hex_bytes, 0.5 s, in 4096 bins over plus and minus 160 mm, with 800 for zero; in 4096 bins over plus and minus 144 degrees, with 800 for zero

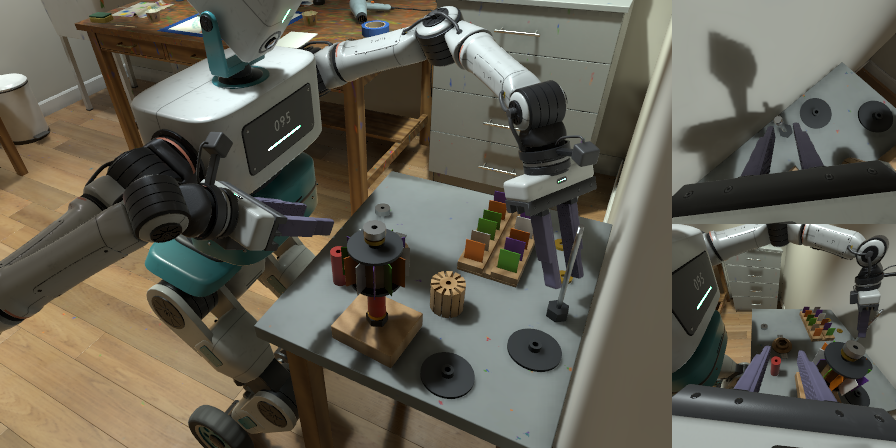R -70 469 620, 59 55 59, 70 0 -71, 50. L 309 567 575, 19 91 -38, -89 -1 -46, 34. Base. Camera 652, -4 61 79, 100 7 0

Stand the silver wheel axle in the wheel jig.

8008008008008008009BF8008008008027FE801FFF800800800
